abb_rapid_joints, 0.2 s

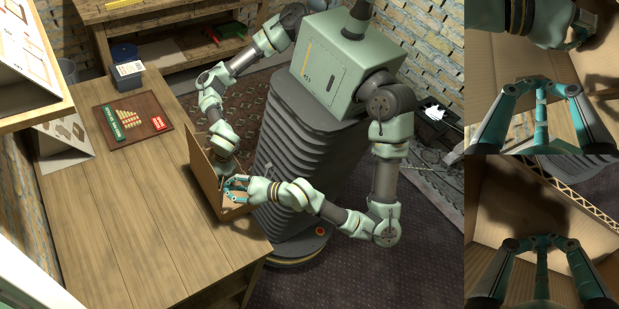R joints 51 15 -75 98 94 -121 29, 423 -16 816, 1 0 -100, 4 100 0, 0, tips 0 -5 145, 6 3 145, -5 4 146. L joints 14 39 -27 126 70 -61 47, 462 92 954, 52 -71 -47, -73 -9 -68, 0, tips 0 7 146, 7 -5 147, -6 -4 147. Torso joints 422. Base. Camera 791 547 1860, -36 -49 -79, -86 51 7
T_ROB_R: MoveAbsJ [51.4,14.6,-74.9,98.3,93.8,-120.5,29.2], vmax, fine, tool0;
T_ROB_R: g_MoveTo 0.0;
T_ROB_R: Set_thumb [0.0,-5.2,145.3];
T_ROB_R: Set_index [5.5,3.4,145.4];
T_ROB_R: Set_middle [-4.7,3.7,145.6];
T_ROB_L: MoveAbsJ [14.2,38.5,-27.2,126.5,70.4,-61.3,47.4], vmax, fine, tool0;
T_ROB_L: g_MoveTo 0.0;
T_ROB_L: Set_thumb [0.0,7.0,145.9];
T_ROB_L: Set_index [6.7,-4.7,146.5];
T_ROB_L: Set_middle [-6.4,-4.4,147.1];
Set_torso [421.5];
Set_base [0.0,0.0,0.0];

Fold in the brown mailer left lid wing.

T_ROB_R: MoveAbsJ [50.5,14.7,-74.8,97.5,93.0,-119.9,28.2], vmax, fine, tool0;
T_ROB_R: g_MoveTo 31.5;
T_ROB_R: Set_thumb [0.0,17.3,130.0];
T_ROB_R: Set_index [-22.3,-11.9,121.7];
T_ROB_R: Set_middle [24.3,-14.3,120.5];
T_ROB_L: MoveAbsJ [19.9,49.0,-30.4,116.3,103.0,-57.5,16.7], vmax, fine, tool0;
T_ROB_L: g_MoveTo 0.3;
T_ROB_L: Set_thumb [0.0,4.0,144.4];
T_ROB_L: Set_index [2.5,-2.5,144.2];
T_ROB_L: Set_middle [-1.7,-2.2,144.3];
Set_base [0.0,-0.1,0.0];
